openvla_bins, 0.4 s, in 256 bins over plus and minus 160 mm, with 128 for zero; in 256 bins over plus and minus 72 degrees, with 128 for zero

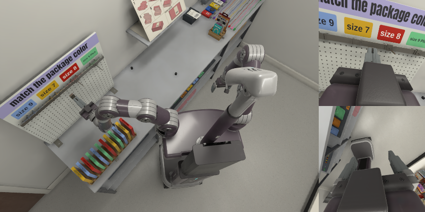R 420 -115 1405, -2 42 91, 99 -9 7, 94. L -469 -36 1145, -75 -66 6, 64 -69 33, 4. Base. Camera 1435, 2 -42 -91

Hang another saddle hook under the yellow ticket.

128 128 128 128 128 128 255 81 136 93 140 114 135 0 128 128 128
